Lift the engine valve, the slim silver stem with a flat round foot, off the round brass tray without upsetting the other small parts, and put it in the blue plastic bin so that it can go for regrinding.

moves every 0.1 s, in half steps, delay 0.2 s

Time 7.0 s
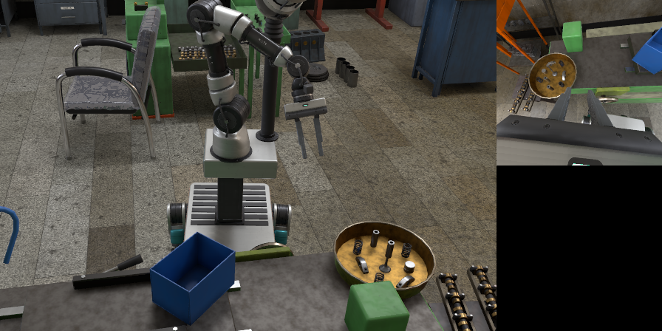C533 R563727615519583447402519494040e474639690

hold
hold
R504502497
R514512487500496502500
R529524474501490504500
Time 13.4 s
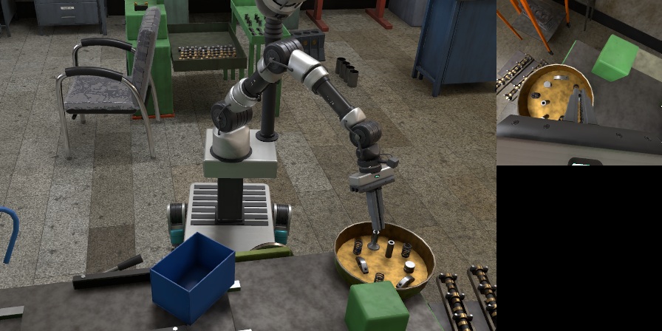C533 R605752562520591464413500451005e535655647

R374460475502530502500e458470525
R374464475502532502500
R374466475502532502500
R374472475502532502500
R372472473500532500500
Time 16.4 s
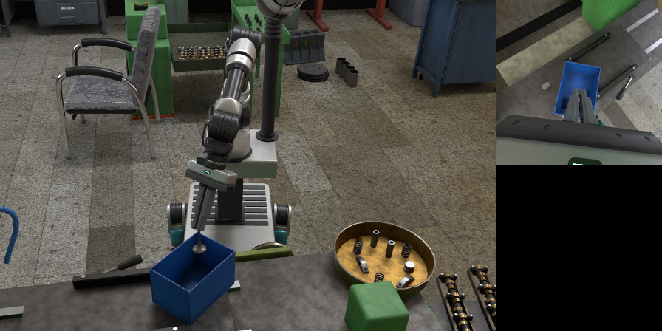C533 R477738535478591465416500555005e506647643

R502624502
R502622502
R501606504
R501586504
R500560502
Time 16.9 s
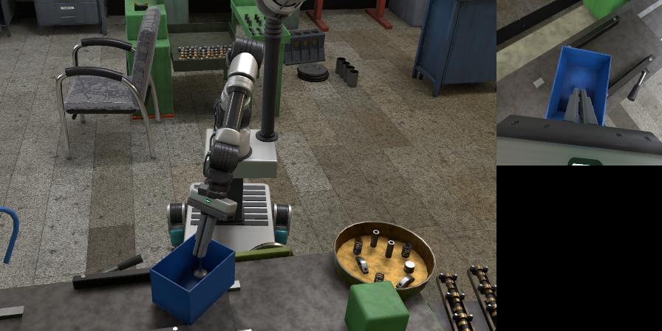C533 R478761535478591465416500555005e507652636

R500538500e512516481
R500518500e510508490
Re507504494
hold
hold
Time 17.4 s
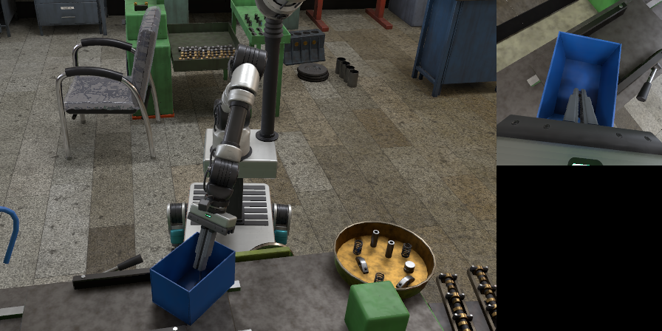C533 R478771535477591465416500554005e509656631

R500506502500500500517
hold
R500506500
hold
R500496500500502500508
R506478507
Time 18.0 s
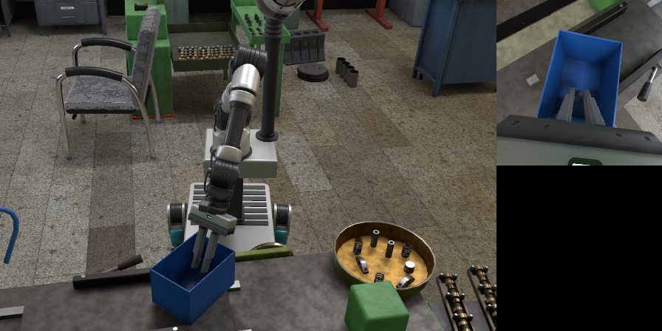C533 R478772536477591465416500554022e510656630

R511456516500500500510
R518426529
R524406536500500500510
R526394539
R527394541502500500500
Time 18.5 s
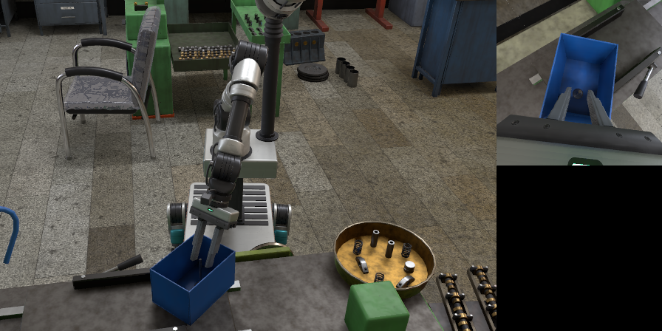C533 R479766538477591465416500555040e510653635

R524406538
R519422531
R512450518
hold
hold
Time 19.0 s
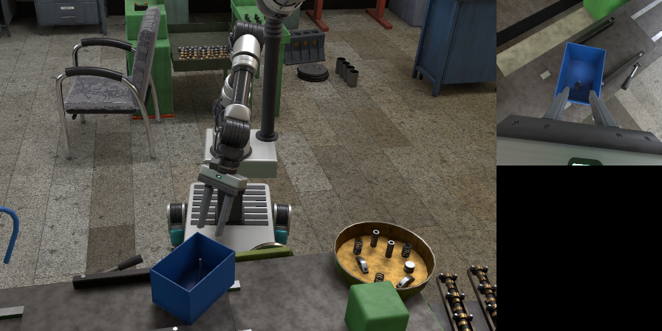C533 R485744546478591465416500555050e508644651

hold
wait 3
R500500502
hold
hold
hold
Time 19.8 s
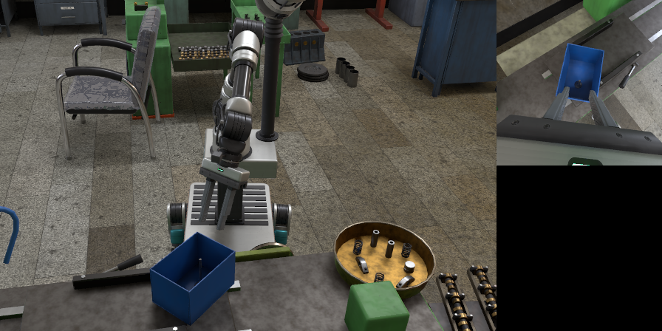C533 R486741547477591465416500555050e508643653

hold
hold
hold
hold
hold
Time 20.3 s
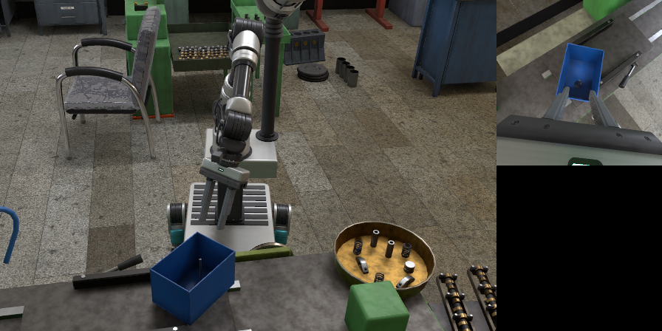C533 R486741547477591465416500555050e508643653

hold
hold
hold
hold
hold
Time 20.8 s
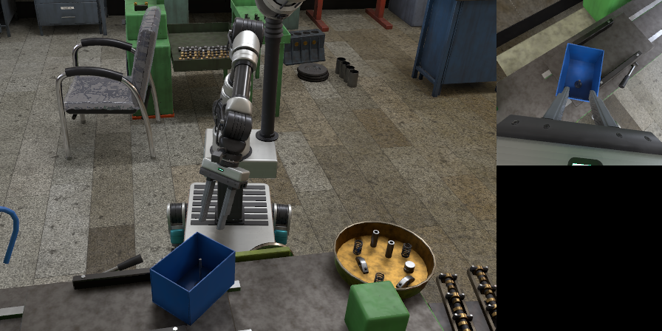C533 R486741547477591465416500555050e508643653

done
